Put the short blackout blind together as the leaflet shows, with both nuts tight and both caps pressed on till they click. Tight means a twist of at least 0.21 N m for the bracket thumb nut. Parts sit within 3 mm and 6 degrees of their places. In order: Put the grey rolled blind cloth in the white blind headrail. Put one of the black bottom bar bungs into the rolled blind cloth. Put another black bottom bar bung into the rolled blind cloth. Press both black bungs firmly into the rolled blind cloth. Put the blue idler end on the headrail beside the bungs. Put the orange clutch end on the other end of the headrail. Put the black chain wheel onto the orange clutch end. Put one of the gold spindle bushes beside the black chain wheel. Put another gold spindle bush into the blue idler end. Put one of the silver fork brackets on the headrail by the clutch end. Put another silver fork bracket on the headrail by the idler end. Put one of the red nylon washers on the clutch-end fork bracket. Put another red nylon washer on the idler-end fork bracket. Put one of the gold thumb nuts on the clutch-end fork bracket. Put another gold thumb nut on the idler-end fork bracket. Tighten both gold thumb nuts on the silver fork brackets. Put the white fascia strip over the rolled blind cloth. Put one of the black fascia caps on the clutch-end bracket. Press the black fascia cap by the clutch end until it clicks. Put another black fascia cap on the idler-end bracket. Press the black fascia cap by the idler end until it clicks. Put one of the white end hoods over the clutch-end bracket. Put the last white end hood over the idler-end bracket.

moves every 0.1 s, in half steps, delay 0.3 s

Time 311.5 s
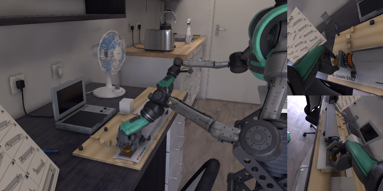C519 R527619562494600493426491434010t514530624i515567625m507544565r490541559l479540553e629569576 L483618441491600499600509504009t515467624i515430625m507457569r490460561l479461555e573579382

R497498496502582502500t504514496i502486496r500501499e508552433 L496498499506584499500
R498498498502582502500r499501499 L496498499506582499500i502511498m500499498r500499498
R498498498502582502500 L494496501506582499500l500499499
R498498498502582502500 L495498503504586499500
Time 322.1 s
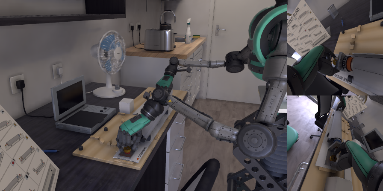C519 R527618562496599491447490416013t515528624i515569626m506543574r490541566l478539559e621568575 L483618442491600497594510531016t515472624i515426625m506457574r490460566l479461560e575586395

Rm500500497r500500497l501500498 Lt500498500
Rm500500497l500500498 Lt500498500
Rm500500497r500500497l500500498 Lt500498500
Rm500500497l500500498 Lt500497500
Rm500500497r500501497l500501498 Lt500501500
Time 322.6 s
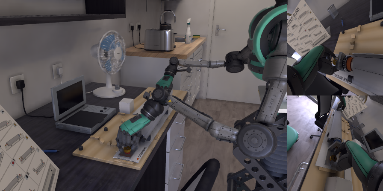C519 R527618562496599491447490416010t515530624i515566625m507544569r490541561l479539555e621568575 L483618442491600497594510531012t515468624i515425625m506456574r490460566l479461560e575586395

Lt500497499i500505500r500500499l500500499
Rm500500497r500501498l500501498 Lt500491497i501511498m500500497r500500497l501500497
Lt501488496i501513497
Rm500501498r500501498l500501499 Lm501500497r500500497l501499497
R502500500502516500500 L500498498500518500500t500488497i501512498m501500497r500500497l501500497
R502500500502558500500 L499498496502560500500t501488496m500500497l500500498e505470427
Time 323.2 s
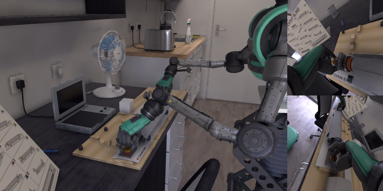C519 R527618562496599491447490416010t515530624i515566625m507544565r490541558l478541552e621568575 L483618442491600497594510531010t516466624i515428625m506456573r490460565l479461558e575586395

R502500498502594502500e588516502 L499498494502596500500t501487496i502512498m500500497r500500497l500500498
R501500496502606502500e586532480 L499498494502610500500t501485495i502512497m500500497l500500498
R499500494500604502500e563546458 L497500496504610499500m500500497r500499497l500499498
R499500496501596504500 L496498499504602499500m500500497l500499498
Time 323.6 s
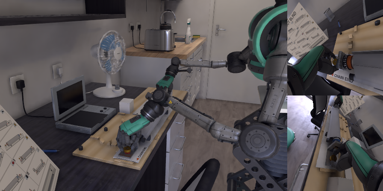C519 R527619562495600492434491425010t515530624i515566625m507545563r490542556l478541551e626569576 L483619442491600498599509515009t515466624i515430625m507456569r490460561l479461555e576584389

R497498496503590504500 L496496499506592499500
R497498496502588502500 L496496499506588499500t503486495m500499498r499499498l500499499
R498498498502588502500 L496496499506590501500e453474512
R498498498502590502500 L496496501506592501500
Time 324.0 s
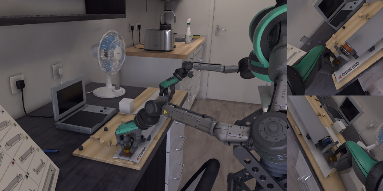C519 R527619562491600498401491488010t513530624i515566625m507545563r490542556l478541551e639576570 L484619441493600504582508443009t514467624i515430625m506456565r490459558l479460552e570568369

R498498498502598502500 L496496503506602499500t502484495r500498499l500499499
R498498498502606502500e425534405 L497494505506610499500
R498496498502578500500t504514496r499501500 L499492506506582499500
R500496498502538500500 L502492508504538499500t501485495
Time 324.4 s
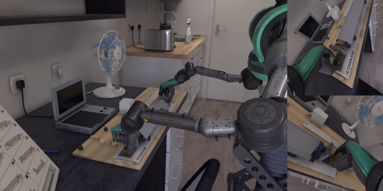C519 R527619562492600505412491547010t513530624i515566625m507545563r490542556l478541551e637587554 L483619440497600508534509406009t516467624i515430625m506455563r490458556l478459551e561562370

Re489498498
hold
hold
hold
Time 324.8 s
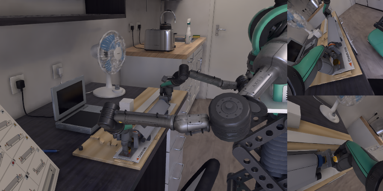C519 R526619562495600508448490585010t513529624i515565625m507545563r490543556l478542551e627591540 L482619439503599510481510402010t516468624i515431625m506455563r490457556l478458551e550563383

Li501509498
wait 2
R500498500500494500500t502507498i501493498 L503496505500496500500t500492498i501505499
R502498500500482500500t500501500i500499500 L503496505500484500500t501500500i501500500
R502498500500446500500t500499500i500501500 L503498505500446500500t500501500i500499500
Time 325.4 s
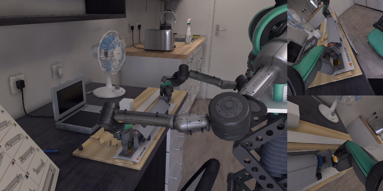C519 R527619562496600509448490585010t514530624i515566625m507545563r489543556l478542551e626591541 L482619440503599510481510402010t516468624i515431625m506455563r490457556l478458551e549563383

R502498502500412498500t500498500i500501500 L503498504498410500500t501501500i500498500
R505500503498400498500t500498500i500502500 L506500501498396500500t500500499i499497500
R505500505498402500500t499498500i500503500e550448602 L507500505498398500500t501501500i500497500e564498446
R503500504498406500500t500497500i500502500m500500501r500500501l500500501 L506502507498404500500t500501500i500499500e563528481
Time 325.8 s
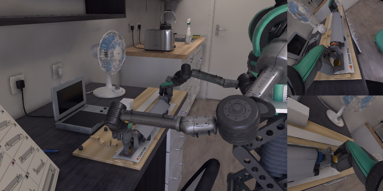C519 R526619561494600508429490569013t514527624i515567625m507545563r489543556l478542551e630590545 L482619440500600510506509401013t515471625i515431625m506455563r490457556l478458551e553563379

R501500504498408498500i500501500m500499505r500498503 L501500506498406502500t500502500m500500501r500501501l500500501e559552508
R501502504496408499500t501497500i500501500m500500506r500499503l501498505 L500500502498404502500t500505500m500501505r500502504l500502504
R502502508496404499500m500500506r500498506l501499503e470452553 L502500502498398502500i500501501m500502507r500501503l500501503
R502498510498398498500m499500506r500500504e447468530 L500498502496390503500t500504500m500501507r500502506l501501504
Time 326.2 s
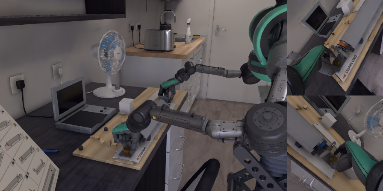C519 R527619562491600502401491508017t514525624i515570625m507544564r489543557l478542552e639581564 L483619441495600507568508427016t516472624i515428625m506455563r490457556l478458551e566564368

R499498506496392499500m500499504r500500504l501498503 L501498504496384503500m500500506r500501504
R499498504496396499500m500499503r500500502l501498503 L501498506496390503500r500500504
R498498500496430501500m500500502r500500502l500499504 L501500504496428503500r500500502l500500502
Rr500500502l500500502 L502498502498470500500r500500502
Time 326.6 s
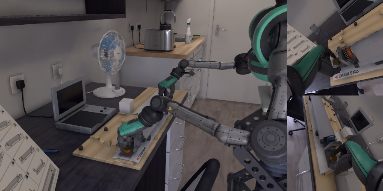C519 R527619562493600496418492443020t514523624i515571625m506544572r490541562l478540555e634570576 L483619441491600501599509490019t515477624i515429626m506457571r490459561l478460555e575578379

Ll500500502
Rr500499501 L502498500r500500502
Ll500501501
R500498500i500501500 Li500502499
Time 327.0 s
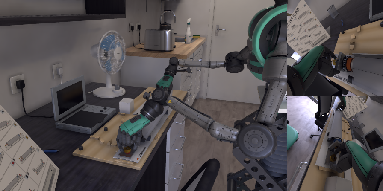C519 R527619562495599491448490415019t514523624i515571625m506543574r490541565l478539559e621568575 L483618442491600497594510531020t515477624i515428626m507457573r490459564l478460557e576587395

Ll501501501
hold
Ri500501500
Ri500502500 Li499502500
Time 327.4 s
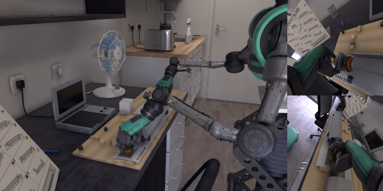C519 R527618562495599491447490416019t514523624i515570625m506543574r490540566l478538559e621568575 L483619442491600497594510531020t515477624i515428625m507457573r490459566l478461559e576587395

hold
hold
hold
Li500503499
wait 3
Rt501504500i500496500 Lt500495500i501500500m500500501
hold
Rt501504500i500496500 Li500499500
R500500500t500503500i500496500 Lt500496500
Rt500503500i500495500 Lt500496500
Rt500503500i500501500 Lt499496500i500499500
